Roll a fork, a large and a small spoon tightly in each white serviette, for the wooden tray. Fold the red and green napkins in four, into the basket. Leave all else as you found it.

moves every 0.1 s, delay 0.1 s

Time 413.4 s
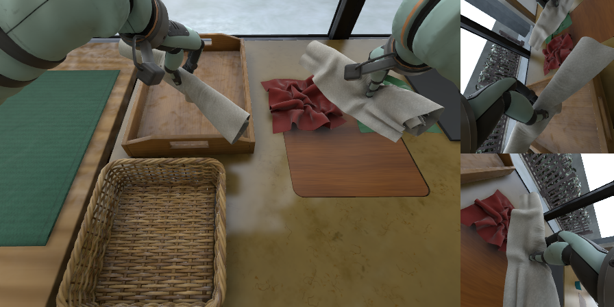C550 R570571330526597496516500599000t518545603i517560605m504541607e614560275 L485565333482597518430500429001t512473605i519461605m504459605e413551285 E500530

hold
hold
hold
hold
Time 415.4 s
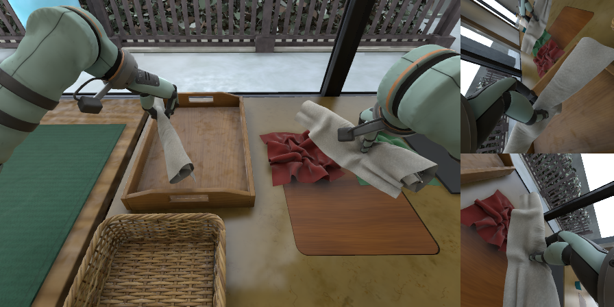C545 R570573328526597496516500599000t518545603i517560605m504541607e614562274 L469570351493597524404500471001t512473605i519461605m504459605e413560282 E500524

L490505512501510500500
L491506511501510500500
L491507511500509500500
L491507511500509500500
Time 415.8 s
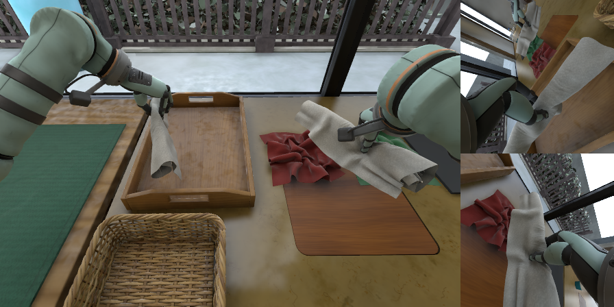C545 R570573328526597496516500599000t518545603i517560605m504541607e614562274 L465573356497597525401501486001t512473605i519461605m504459605e416560284 E500524

L491507511501509501500
L491507511501509501500
L492506510500509500500
L495503505500506500500
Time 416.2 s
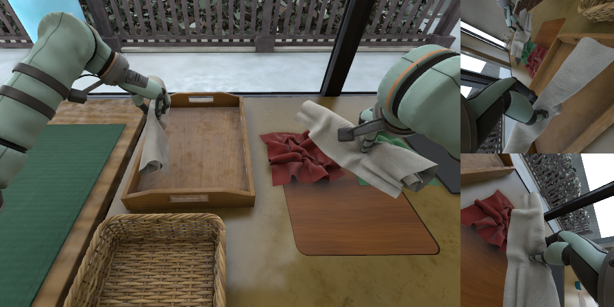C545 R570573328526597496516500599000t518545603i517560605m504541607e614562274 L461577362500597526400500500001t512473605i519461605m504459605e422558287 E500524

hold
hold
hold
hold
